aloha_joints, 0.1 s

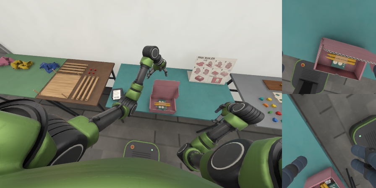R joints 43 2 134 12 -98 167, 377 -474 1103, 0 0 -100, -91 41 0, 64, tips 0 -41 146, 12 40 146, -12 40 147. L joints -21 38 91 31 -98 134, 631 -55 1173, 10 1 -99, 21 -98 1, 126, tips 0 75 145, 12 -74 146, -12 -74 147. Torso joints 738. Base. Camera 99 -2 1729, 53 8 -85, 14 -99 -1
[-0.372, 0.664, 1.590, 0.535, -1.715, 2.345, 1.00, 0.000, 0.075, 0.145, 0.012, -0.074, 0.146, -0.012, -0.074, 0.147, 0.752, 0.043, 2.339, 0.211, -1.704, 2.913, 0.51, 0.000, -0.041, 0.146, 0.012, 0.040, 0.146, -0.012, 0.040, 0.147, 0.738, 0.000, 0.000, 0.000]

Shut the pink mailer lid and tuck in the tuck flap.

[-0.379, 0.665, 1.590, 0.530, -1.714, 2.349, 1.00, 0.000, 0.075, 0.145, 0.012, -0.074, 0.147, -0.012, -0.074, 0.147, 0.762, 0.045, 2.334, 0.218, -1.703, 2.907, 0.51, 0.000, -0.041, 0.146, 0.012, 0.040, 0.147, -0.012, 0.040, 0.147, 0.738, 0.001, 0.002, 0.000]
